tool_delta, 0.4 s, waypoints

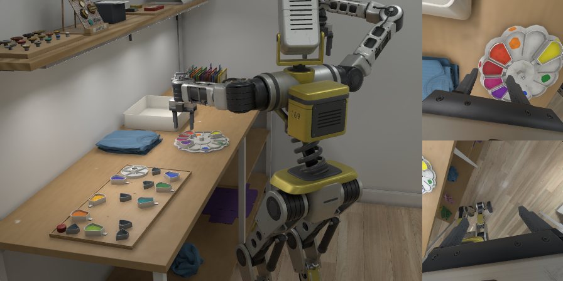R 425 434 2085, 0 100 0, 88 0 47, 110. L -135 737 2090, 0 100 0, 95 0 -33, 63. Base. Camera 1588, -1 36 93, 100 2 0

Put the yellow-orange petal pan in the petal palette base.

R500500500 L446494464501500489500 B500500500
